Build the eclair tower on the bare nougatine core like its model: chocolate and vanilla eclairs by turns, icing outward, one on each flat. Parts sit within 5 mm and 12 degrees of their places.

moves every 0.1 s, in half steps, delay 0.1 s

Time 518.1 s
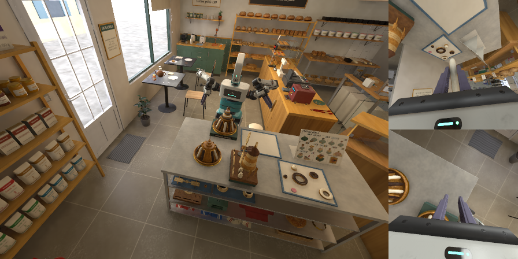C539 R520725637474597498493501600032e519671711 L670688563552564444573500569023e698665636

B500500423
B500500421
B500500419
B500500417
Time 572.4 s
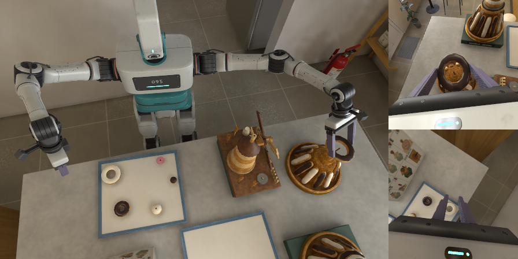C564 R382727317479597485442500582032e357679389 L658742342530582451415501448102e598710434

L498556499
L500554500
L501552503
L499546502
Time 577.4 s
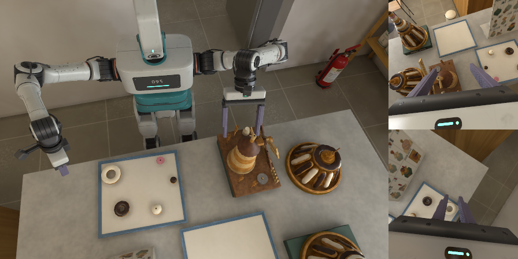C564 R382727317479597485442500582032e357679389 L540704341503585447400501497105e585683423

L377550494499520502500e475484467
L378552492499522502500e473486459
L379556493499522502500e470486455
L380560492498526503500e467490453
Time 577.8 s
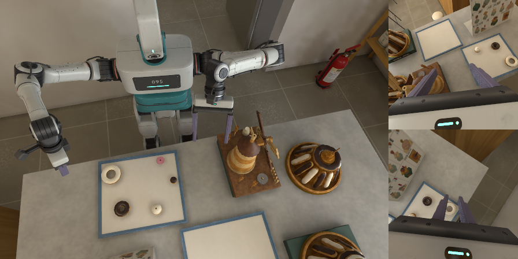C564 R382727317479597485442500582032e357679389 L513715340495585447401501512105e578679414

L382562493498528503500e462494450
L383564491499530502500e457496446
L383564491499530502500
L385566492499532502500
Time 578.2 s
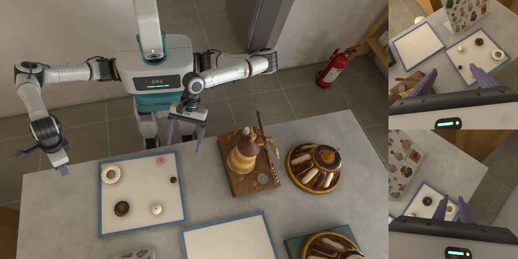C564 R382727317479597485442500582032e357679389 L488729338483584449405501532105e568677402

L385568492498534503500
L386568490498534503500
L386570490496534502500e438522439
L388572491496536502500e434528442
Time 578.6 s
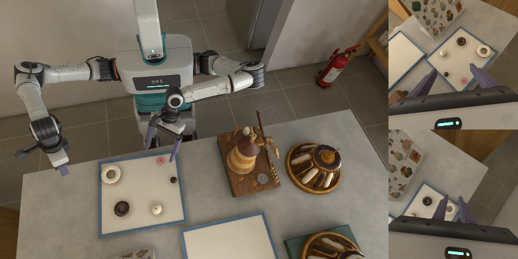C564 R382727317479597485442500582032e357679389 L463745337471584454416500554105e555681388

L390572490498536503500e433538443
L391574489498536503500e430546444
L391574489496536502500
L393576490496536502500
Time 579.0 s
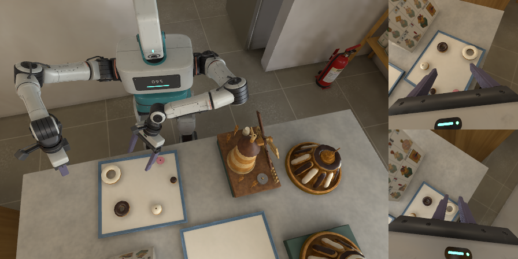C564 R382727317479597485442500582032e357679389 L439761336459583463434500575105e539690376

L394578488498536503500
L397580487498536503500
L401580487496534502500
L416572489496528502500
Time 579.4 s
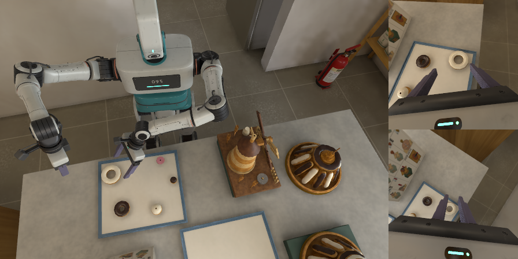C564 R382727317479597485442500582032e357679389 L417778335449583475455499590105e522707369

L434560490497522501500
L456546489499514502500
L472532489499506502500
L488516493497502501500
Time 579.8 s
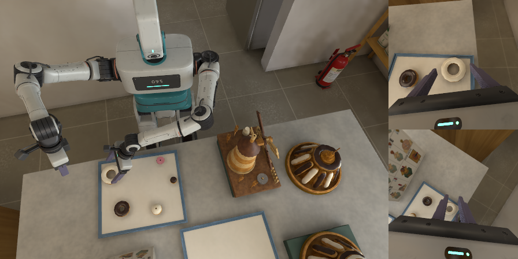C564 R382727317479597485442500582032e357679389 L406789333446582481466499594105e512718368

L497506498
hold
hold
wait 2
L498514496500498500500
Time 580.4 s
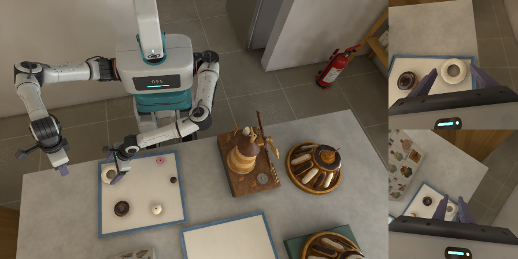C564 R382727317479597485442500582032e357679389 L405789333446582481466500594105e512718368

L493530492500498500496
L492534493
L492528498
L496518500500498500496
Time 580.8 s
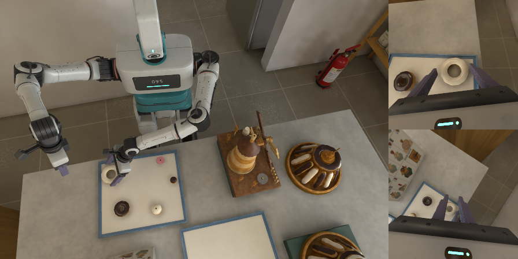C564 R382727317479597485442500582032e357679389 L404795332446582480466500594101e509722368

L498512499
L500506500500500500496
L500504500
L500504500500500500496
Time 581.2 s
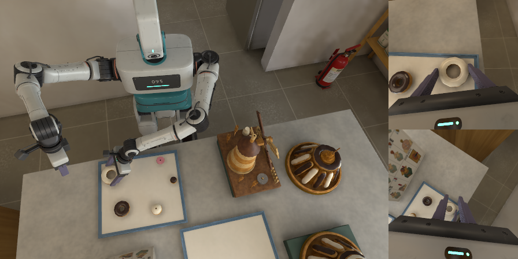C564 R382727317479597485442500582032e357679389 L403797332446582480465500594093e509723368

hold
L501502498500500500496
hold
L501498498500500500496
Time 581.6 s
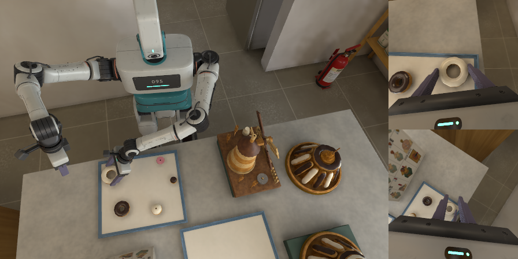C564 R382727317479597485442500582032e357679389 L403797332446582480465500594090e509723368

L501484498
L503464499500500500496
L513442501501496498500
L531428502502492497496
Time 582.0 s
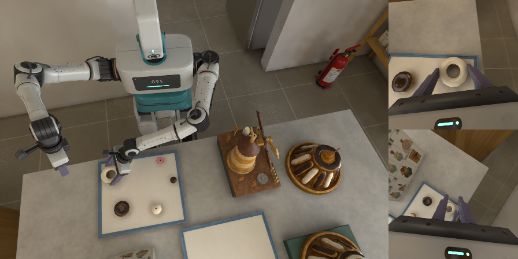C564 R382727317479597485442500582032e357679389 L404792332447582480465500594088e511719368

L563420503503484495500e546424503
L589416505505478491496
L603418506506474490500
L607422506506474490496
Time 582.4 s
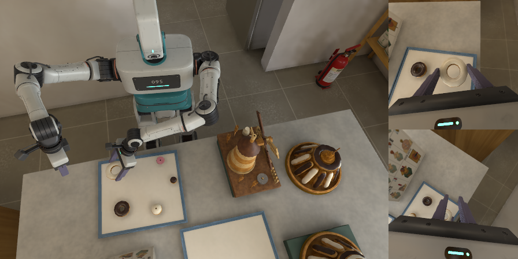C564 R382727317479597485442500582032e357679389 L419775332454585475452500588085e524702370

L609426507509474489500
L610426505509472489496
L612428506508472491500
L613430507509472492496
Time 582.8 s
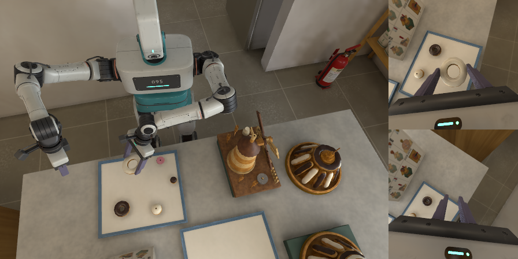C564 R382727317479597485442500582032e357679389 L443758334466589470435500576083e540690377

L613430507509472492500e565458544
L613432507509474492500e560462548
L613432507508474493496
L615432508508472493500
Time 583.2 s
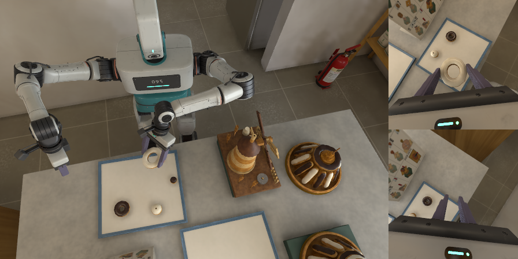C564 R382727317479597485442500582032e357680389 L467743335476592470422500562082e554682387

L615432508508472493500
L615434508508474493496
L615436508507474495500
L616436506506474497500e540488546
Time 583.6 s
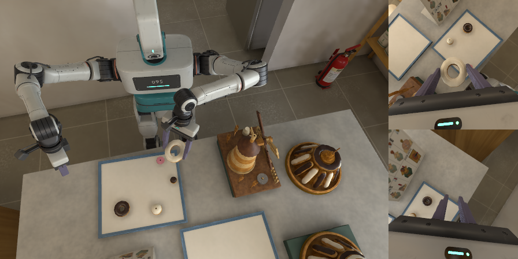C564 R382727317479597485442500582032e357679389 L492728337486595471411500545080e565680397

L618436507506474497500e536490546
L618438507506476497496e532494541
L618442507505476499500e528498539
L621444507504476498500
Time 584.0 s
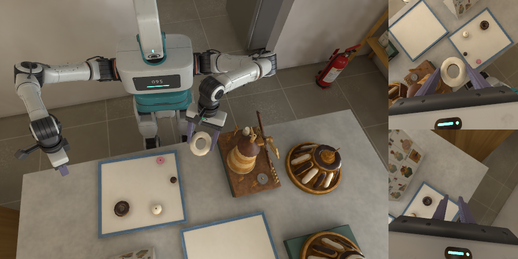C564 R382727317479597485442500582032e357679389 L517715338492596473404500528080e573678407

L621446507504476498500
L622448508501476498500
L625454507498476499500
L626458505498476499500
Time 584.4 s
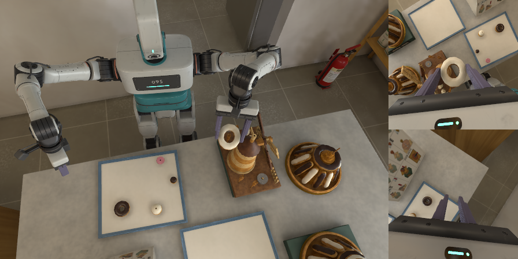C564 R382727317479597485442500582032e357679389 L543703340497596473401499510079e578679413

L629464504498476499500e512498523
L629472504497476498500e513500526
L631482504493476496500e515506522
L634492503490478497500
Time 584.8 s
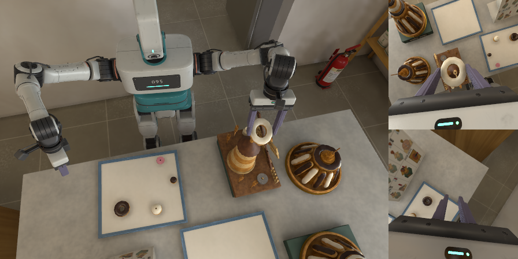C564 R382727317479597485442500582032e357679389 L571696341501596471400499493079e581680418

L632502502490478497500
L632516502489476496496
L631530501487476495500
L627542499487478495500
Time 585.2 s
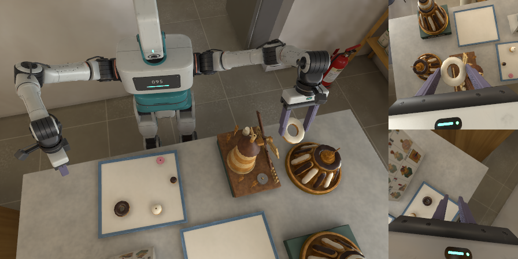C564 R382727317479597485442500582032e357679389 L599698342508593464403499476079e587686422

L623552499487478495500
L618560498485480494500
L614568498486480492500e529548535
L611572499486482492500
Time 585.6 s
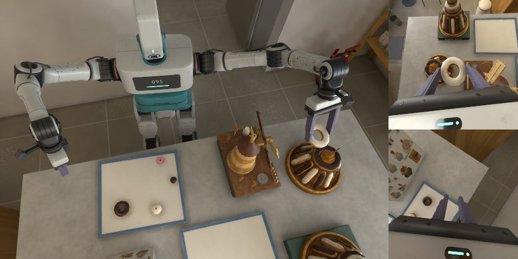C564 R382727317479597485442500582032e357679389 L626710342518589457408499461079e593696428

L604572499488484493500
L599570499490484494500
L586558498491488495500
L571546501493492496500
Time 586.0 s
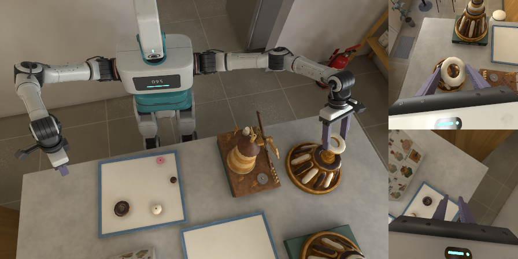C564 R382727317479597485442500582032e357679389 L648725341527584453413500450078e596704431

L550530501496494495500
L532516500
L516506500
hold
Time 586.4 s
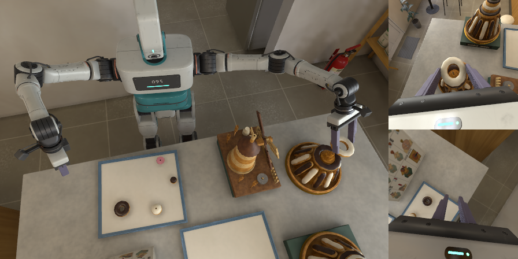C564 R382727317479597485442500582032e357679389 L658731342530582452415500447078e597705430

hold
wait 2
L498506499
L498518499
L500544500
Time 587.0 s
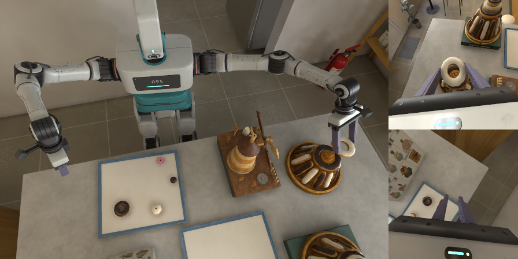C564 R382727317479597485442500582032e357679389 L658732342530582452415500448078e597706431

L500566500
L500570500
L499562502
L499552502
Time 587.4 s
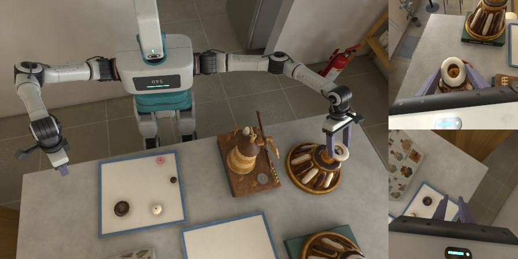C564 R382727317479597485442500582032e357679389 L658745341530582452415501447078e599713435

L500546500
L500536500
L500528500
L500522500
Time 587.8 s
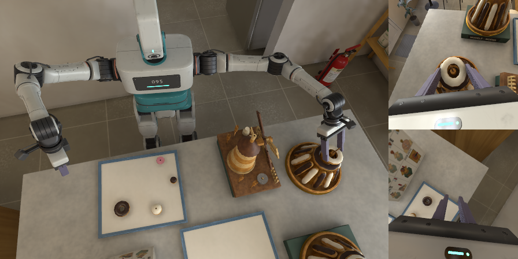C564 R382727317479597485442500582032e357679389 L658755342530582452415500447078e599716437

L500520500
L500520500499500502500
L500518500
L501512498500500500496
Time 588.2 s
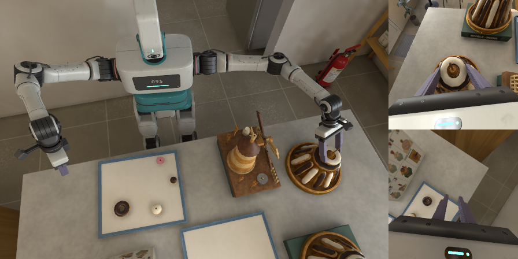C564 R382727317479597485442500582032e357679389 L658758342530582451415500448081e600717438

L501508498
L501504498500500500506
L500504500500500500506
L501502498500500500506
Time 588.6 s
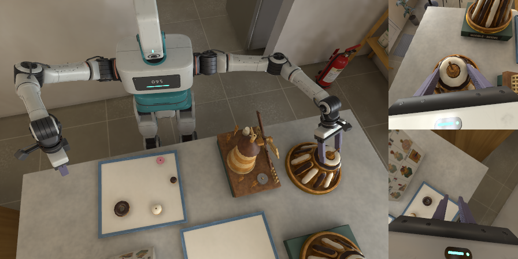C564 R382727317479597485442500582032e357679389 L658759342530582451415500448086e600717438

L501502498500500500506
L501502498500500500506
L500500500500500500506
L500500500500500500506
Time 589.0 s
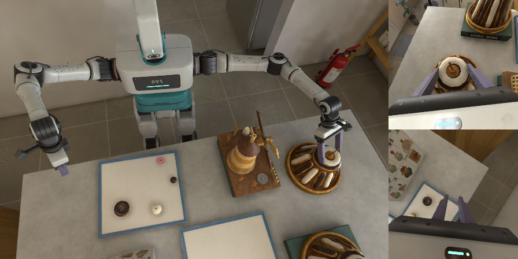C564 R382727317479597485442500582032e357679389 L658759341530582451415499448091e600717438

hold
L502500501501500498506
hold
L500502500
L500502500500500500511
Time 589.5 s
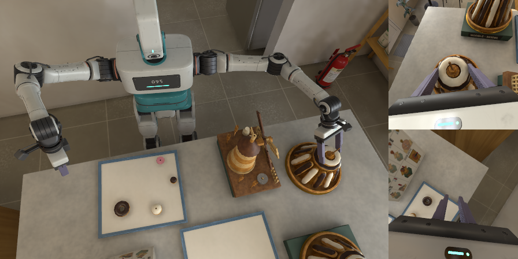C564 R382727317479597485442500582032e357679389 L658759342530582451415500448092e600717438

hold
hold
hold
L495486509
L487468518
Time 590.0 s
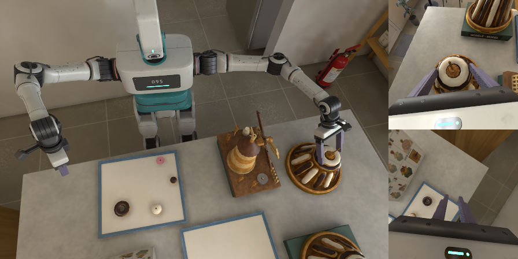C564 R382727317479597485442500582032e357679389 L658759342530582451415500448103e600717439

L480448528
L470432529500502500478
L451416513500506500500
L431404495500510500500
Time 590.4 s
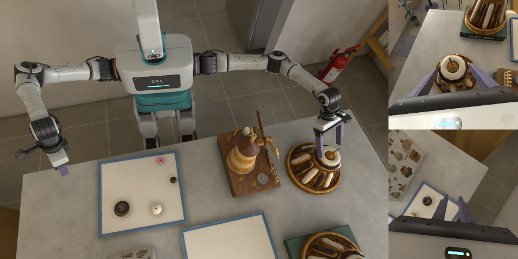C564 R382727317479597485442500582032e357679389 L652747347530581450414500449103e600718443

L417402480500512500500e496464484
L411406475500514500500
L410408472500514500500
L407414470500514500500
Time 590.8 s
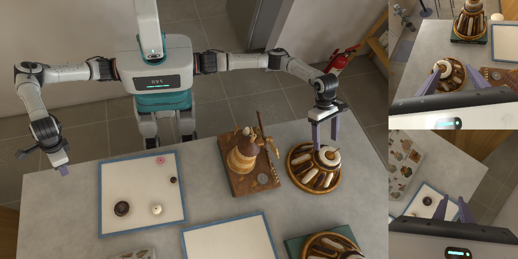C564 R382727317479597485442500582032e357679389 L634726343526581447410500457081e599710439

L403418468499512502500
L400422469499512502500
L397428467498512499500e478446469
L393436466498510499500e476446470
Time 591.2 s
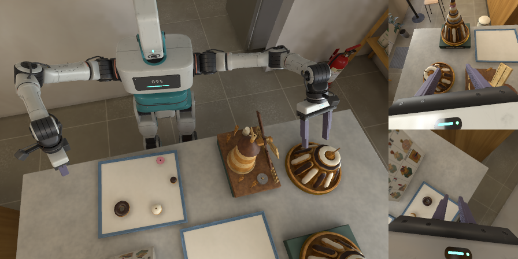C564 R382727317479597485442500582032e357679389 L613708337520581445406500465081e595699432

L388444471499508502500e474450469
L382456472499508502500e473454466
L380470473500506500500e472460468
L378486476500504500500e472464468
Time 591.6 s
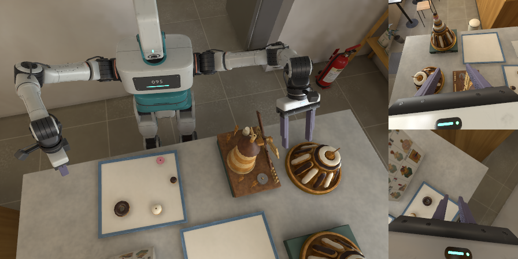C564 R382727317479597485442500582032e357679389 L588697330518580443404500471081e589689425

L376502480e473470471
L375516481e474474469
L376530482e474478469
L381540483499502502500
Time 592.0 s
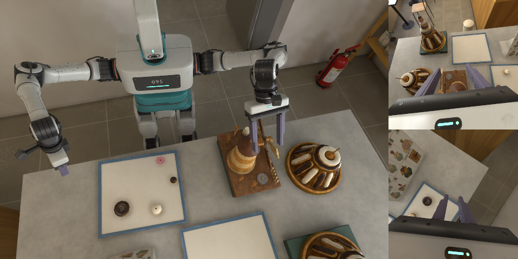C564 R382727317479597485442500582032e357679389 L561698326517580443404501472081e583683418

L384550485499504502500
L386556486500506500500
L387562484500508500500
L389564480497508501500e462488458
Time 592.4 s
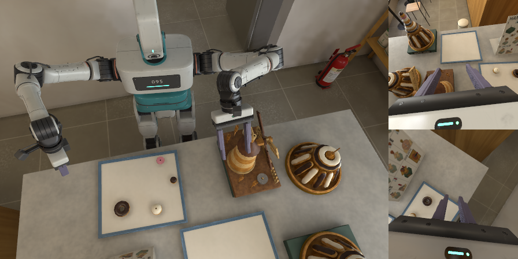C564 R382727317479597485442500582032e357679389 L535709323516580442403501474081e576680409

L391566481497510501500e458490457
L391568481497514501500e456496452
L393568478497516501500e454504448
L394570476497518501500e450508446
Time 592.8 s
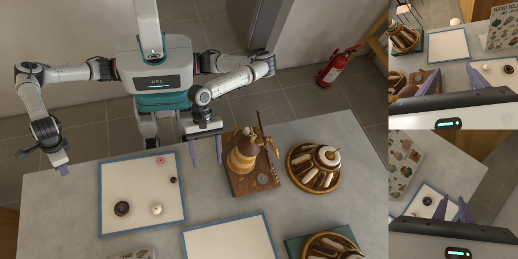C564 R382727317479597485442500582032e357679389 L511724319511579439402501482081e565679398

L394570476497520501500e447512447
L392570475497522501500e445516448
L393570474495524501500
L394570472495524501500
